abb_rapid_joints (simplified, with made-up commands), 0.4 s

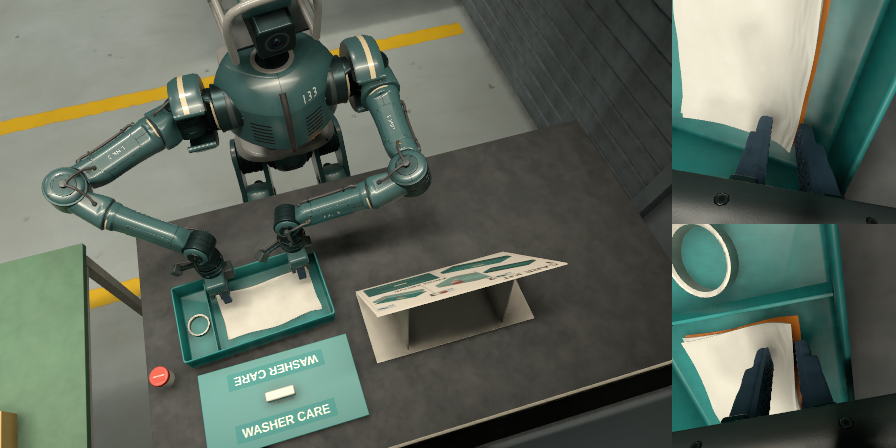R joints 101 64 -123 124 -111 62 -27, 399 -264 34, 22 2 -98, -98 -4 -22, 22. L joints 90 3 -107 99 75 -75 13, 389 -62 34, 21 1 -98, -98 -4 -21, 22. Torso joints 377. Base. Camera 886 -65 1201, -46 10 -88, 27 96 -3
T_ROB_R: MoveAbsJ [101.3,64.1,-123.0,124.2,-110.7,61.7,-27.0], v10, fine, tool0;
T_ROB_R: g_MoveTo 21.5;
T_ROB_L: MoveAbsJ [89.9,2.6,-107.0,99.1,74.8,-75.4,12.8], v10, fine, tool0;
T_ROB_L: g_MoveTo 22.3;
Set_torso [376.7];
Set_base [0.0,0.0,0.0];

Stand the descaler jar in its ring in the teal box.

T_ROB_R: MoveAbsJ [103.5,65.1,-121.6,125.5,-108.1,64.1,-28.1], v50, fine, tool0;
T_ROB_L: MoveAbsJ [91.6,3.1,-105.2,100.2,76.6,-77.0,12.5], v50, fine, tool0;
